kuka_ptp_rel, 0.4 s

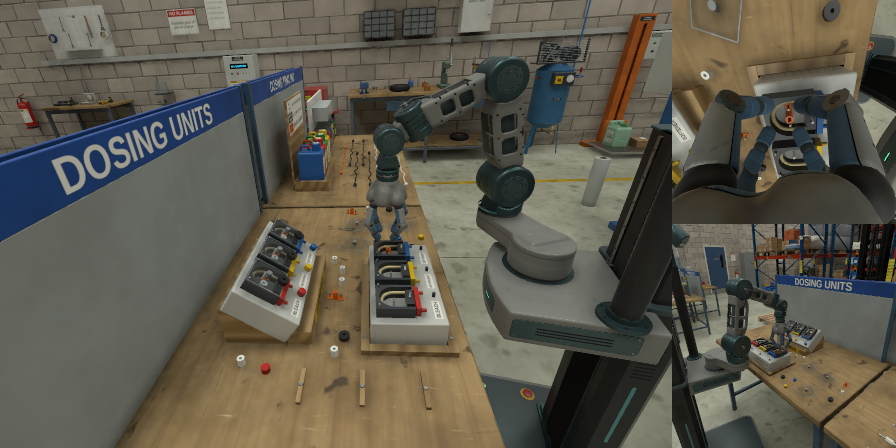R joints 59 -79 5 118 -1 57 -120, 443 -36 142, 0 1 -100, -77 64 0, 41, tips 0 -30 158, 30 0 157, 0 31 157, -30 0 158. Torso joints 579. Base. Camera 318 803 612, 27 -84 -46, -96 -28 -5

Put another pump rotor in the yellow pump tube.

PTP_REL {A1 6.04, A2 8.77, A3 9.85, A4 -11.18, A5 1.56, A6 0.89, A7 9.24}
GRIP(41.6)
SET_torso({t1 0.9})
